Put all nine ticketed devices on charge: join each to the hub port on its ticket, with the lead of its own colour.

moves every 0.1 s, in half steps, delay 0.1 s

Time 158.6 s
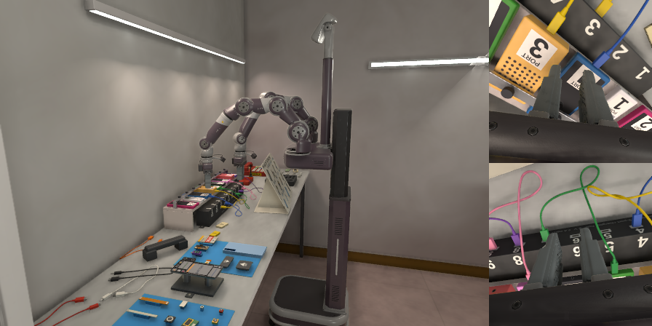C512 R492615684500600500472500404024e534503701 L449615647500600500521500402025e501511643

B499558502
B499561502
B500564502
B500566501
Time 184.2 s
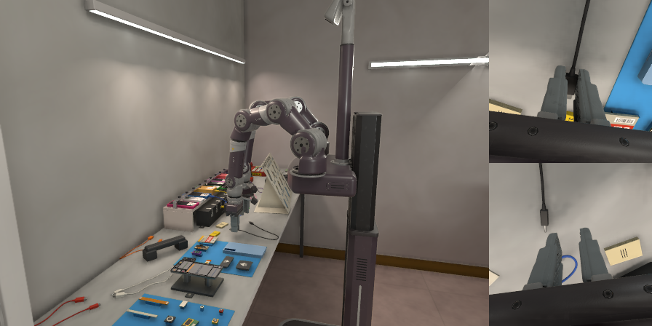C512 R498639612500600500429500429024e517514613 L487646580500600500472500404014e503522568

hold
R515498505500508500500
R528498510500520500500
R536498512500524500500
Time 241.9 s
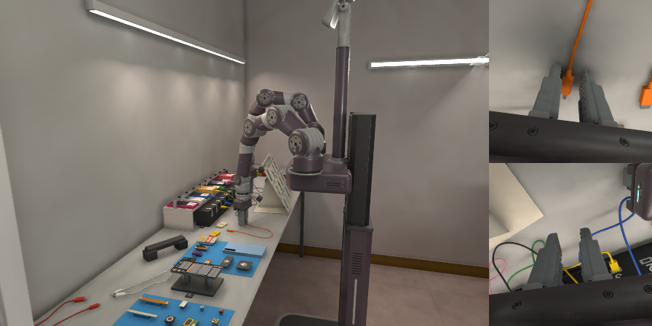C512 R504624645500600500447500415025e526501640 L495652613501600500449500414025e512531594

R494504480 L488430479500488500500
R484512462 L479424467500482500500
R473518443 L464434449500478500500
R469520434 L455454435500476500500
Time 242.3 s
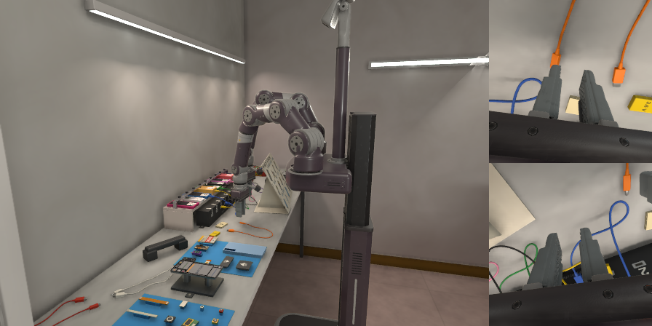C512 R502626639501600500447500415025e525502637 L492638608500600500458500409025e512518589

R471520436 L455486435500478500500
R475518445 L461510442498482500500
R484512462 L472520457498488500500
R489506475 L483518474500492502500
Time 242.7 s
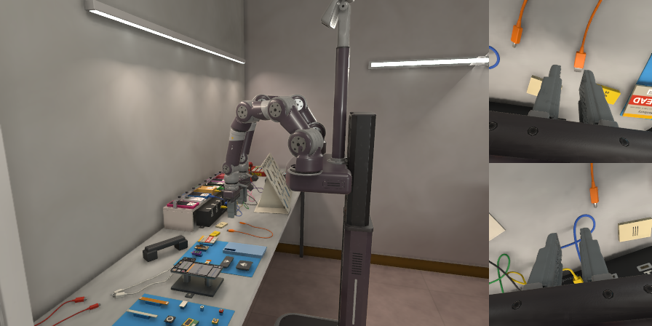C512 R495630627501600501447501415025e520507628 L483636595501600500472501404025e505514579

R495502487 L494510489
R501500496
L502498498498498500500
hold
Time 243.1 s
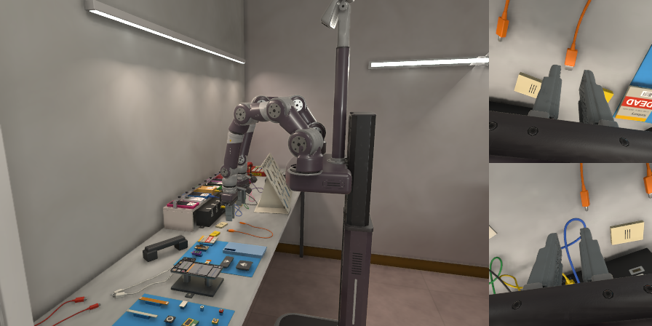C512 R494631625501600500447500415025e520509625 L481638593500600500474500403025e503516578

L500500500500500500500
hold
hold
L511520496
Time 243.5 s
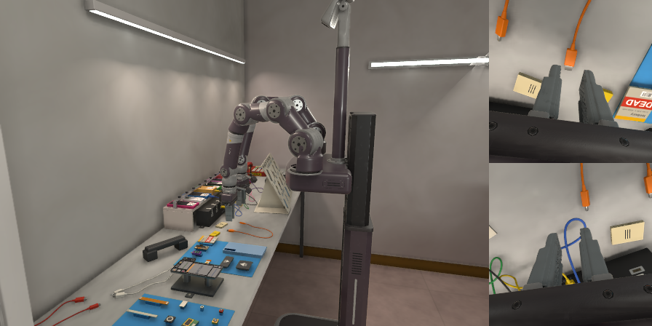C512 R494631625500600500447500415025e520509626 L481638593500600500475500403025e503517578

L517542496500502500500
L513550495
L507548497
L504538499
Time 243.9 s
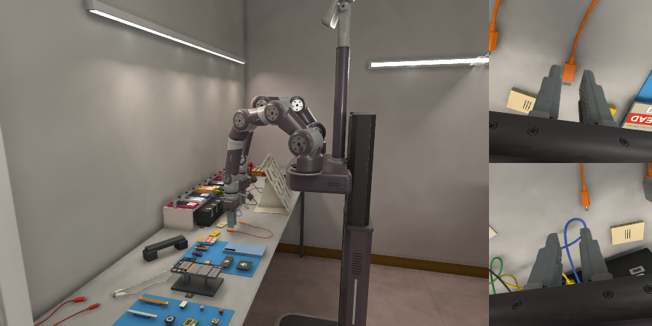C512 R494631625500600500447500415025e520509626 L483647592501600500474500403025e502523579

L504528499
L502518498
L502510498
L502504500
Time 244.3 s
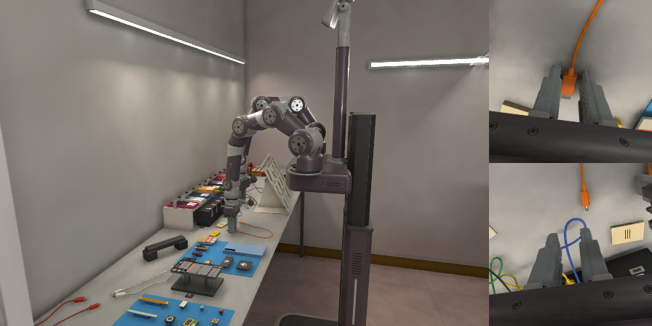C512 R494631625500600500447500415025e520509626 L484653592501600500474500403025e501529580

hold
hold
L502502500500500500475
hold
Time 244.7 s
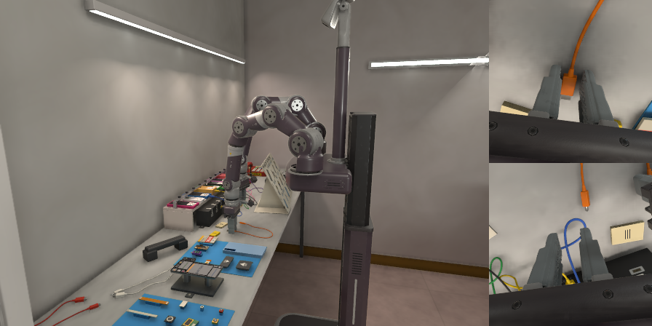C512 R494631625500600500447500415025e520509626 L484653592500600500474500404025e501530580

hold
hold
R500496490 L501492496
R499492475 L502474492
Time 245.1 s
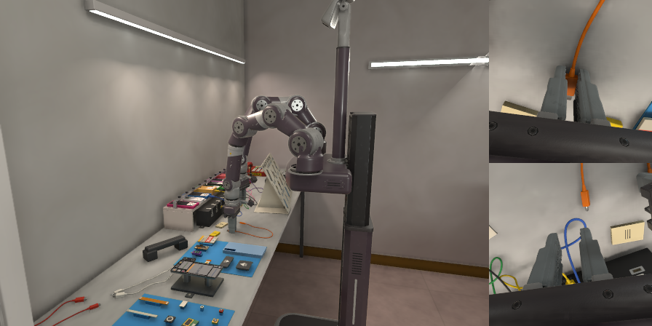C512 R494631625500600500447500415025e520509626 L484653592500600500474500404015e501530580

R501496467 L500464480
R501512466 L502470464
R501520469 L501482459
R501518478 L499488467
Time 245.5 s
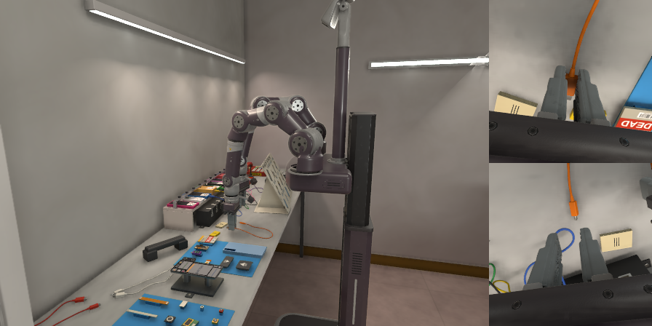C512 R494632618501600500447501415025e519509621 L484647587500600500474500404015e500524577

R501510488 L500492480
R503504497
L502498498
hold
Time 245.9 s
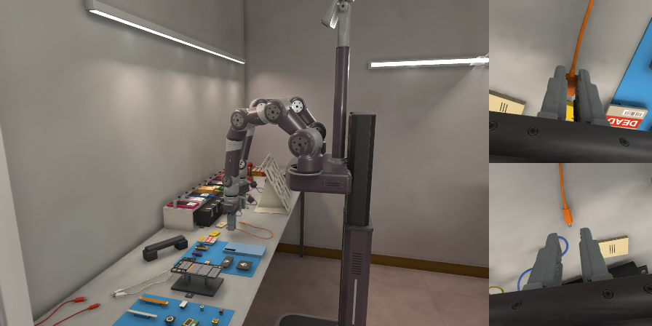C512 R494635616501600500447500415025e519512619 L483646583500600500474500404015e500522574

hold
R509526496
R518556494500498500500
R520568494500496500500
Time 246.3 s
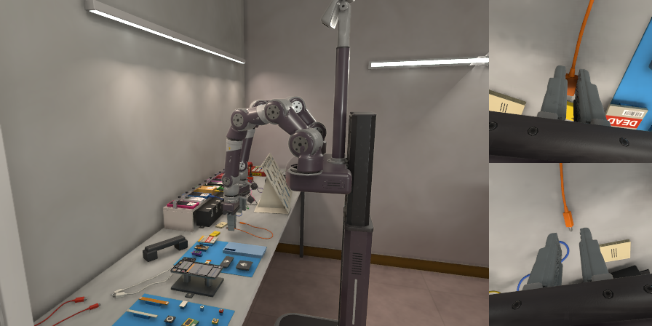C512 R495639615501600500448500415025e518514619 L483646583500600500474500404015e499522574

R515564495
R509550498
R504536499500500502500
R504522501
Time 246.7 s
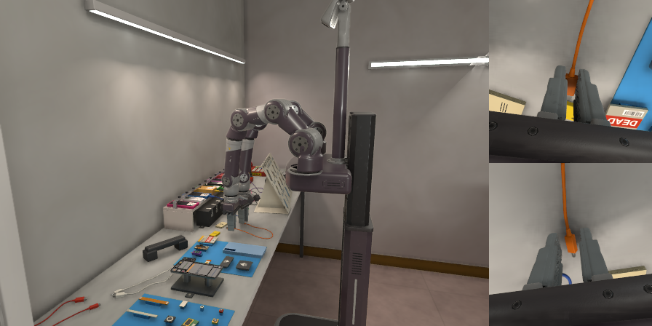C512 R497652615501600500449501414025e515526617 L483646583500600500474500404015e500522574

R502512500
hold
hold
hold
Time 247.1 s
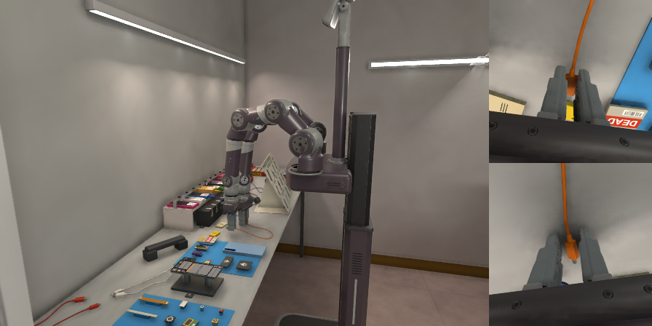C512 R498654615500600500449500414025e514529617 L484646583500600500474500404015e499522574

R500502500500500500475
hold
hold
hold
R502488500
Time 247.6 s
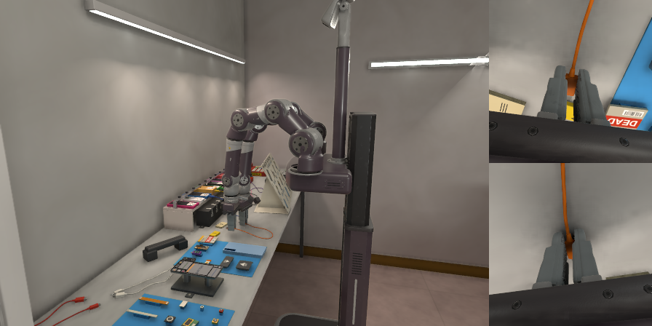C512 R497654615500600500449500414012e514529617 L483646583500600500474500404015e499522574

R503462503500498500500
R503432507500496500500 L500490508
R503410515500494500500 L501474523
R502404529500494500500 L504458540
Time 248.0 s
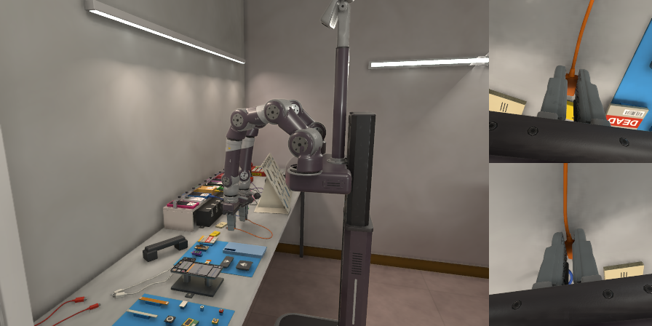C512 R497646615500600500450500413012e516521618 L483646583500600500474500403015e500521574

R503406544500494498500 L502450556
R502414558500492498500 L502448566500502500500
R501426570500492498500 L501450572
R501438582502492498500 L502456574
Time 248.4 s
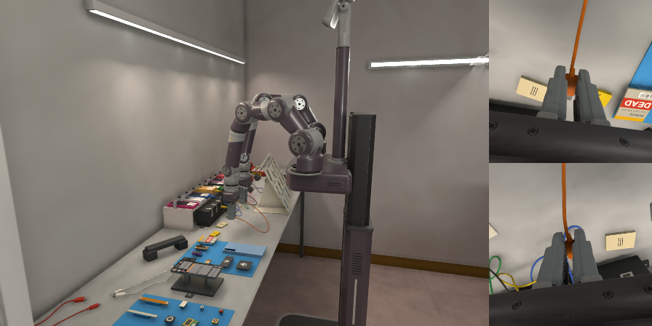C512 R497626624500600499455499411012e523504625 L483636595500600500473500404015e505514579

R501450590502492498500 L501462578
R500464596502492498500 L501466580
R501476600502492500500 L501470580
R500484602502492500500 L501472580
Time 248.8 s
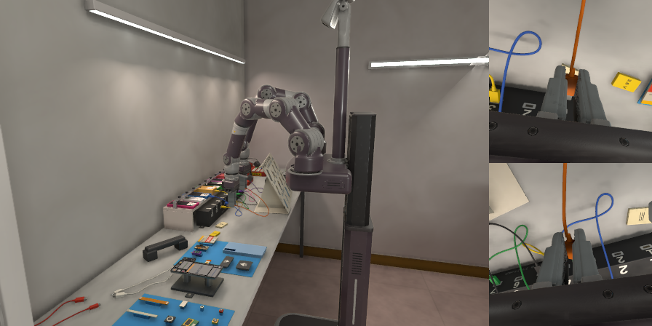C512 R497616643500600499460499408012e528496638 L483627612500600499473499404015e510511586

R500490602502494498500 L501472580502502498500
R500496602502494498500 L501472580
R500502602502492500500 L503472580
R501504598502492500500 L502472574
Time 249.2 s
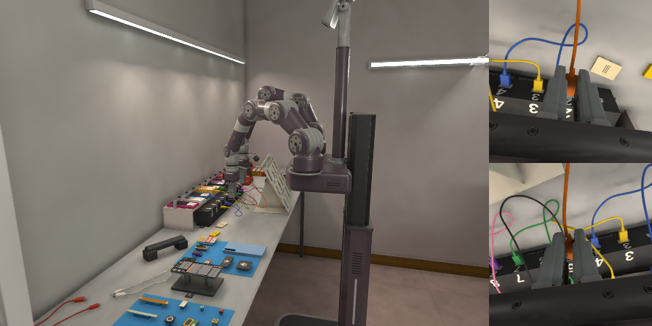C512 R496614665500600499465499406012e530497651 L483621630500600500472500404015e513514593

R501504590502494498500 L501474562
R501502572502494498500 L502478547
R502500549 L501482531
R500498529502498500500 L501488516
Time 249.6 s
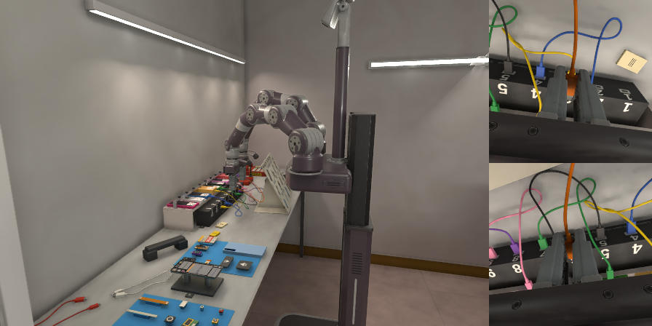C512 R496615684501600499470499405012e531501662 L482616644500600500472500404015e515518598

hold
R502498500
hold
hold
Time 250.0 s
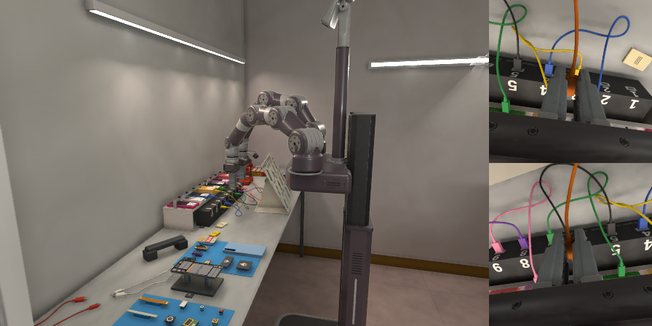C512 R496615688501600500471500404012e531502664 L482614647500600500472500404015e515519599

B502497500
B508487500
B516474500
B524462500
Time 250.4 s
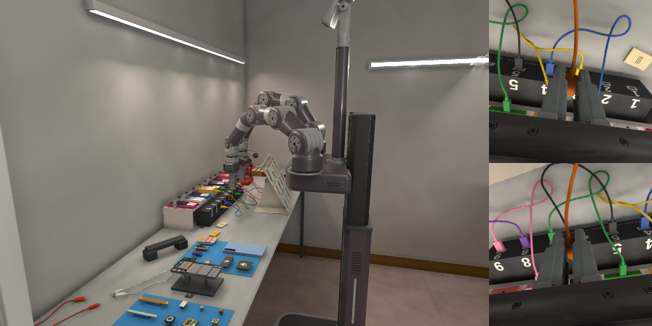C512 R496614690500600500471500404012e530502667 L482614648500600501472501404015e515519602

B528456500
B528455500
B526459500
B521467500
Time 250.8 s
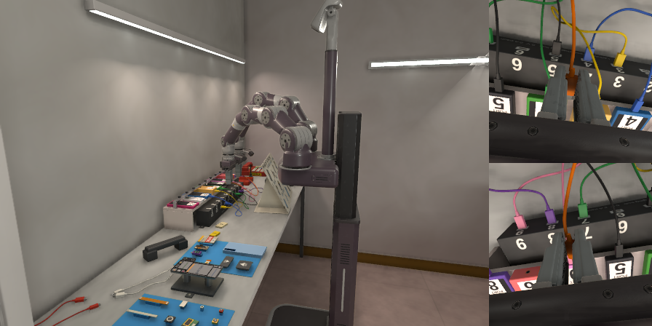C512 R489616712501600499471499404012e524502687 L475615670501600500472500404015e509519622

B513480500
hold
hold
hold
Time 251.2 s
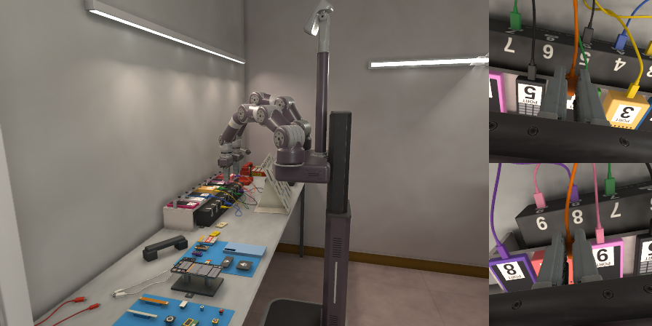C512 R486615723501600499471499404012e521502697 L472615681500600500472500404015e506518633

hold
L501502506
hold
hold
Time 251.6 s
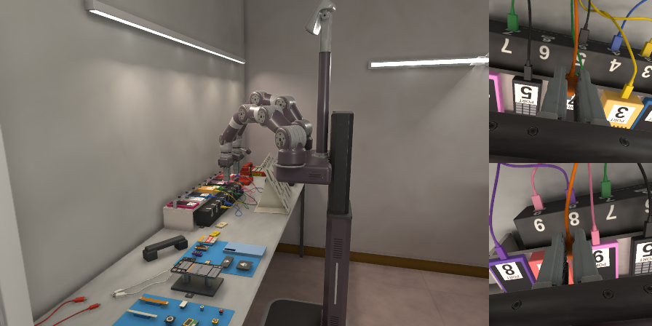C512 R486615722501600500471500404012e521502697 L473614680500600500472500404015e506519633

hold
hold
hold
hold
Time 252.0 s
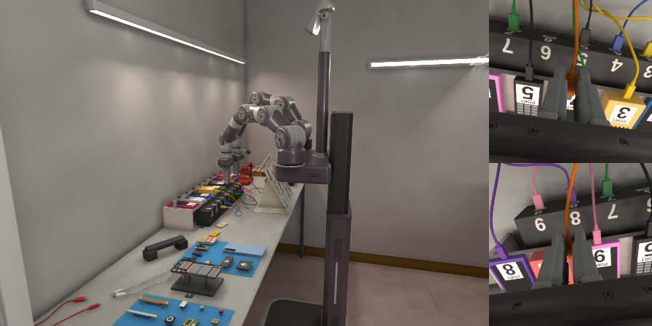C512 R486615722500600500471500404012e521502697 L473614680500600500472500404015e506519633

hold
hold
hold
R510510512 L522518503
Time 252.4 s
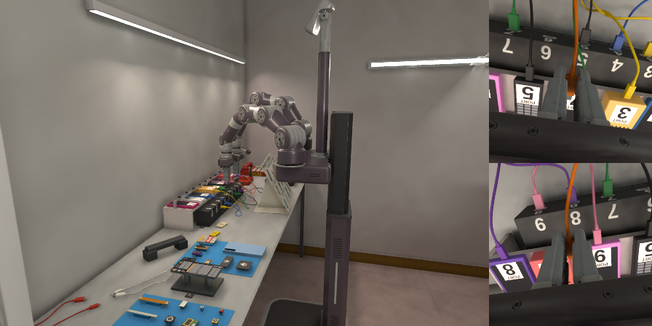C512 R486615722501600500471500404012e521502698 L473615680500600500472500404015e506519633

R516524528 L543542511
R521532537 L558562517
R521532537 L564572518
R511528527 L552578515
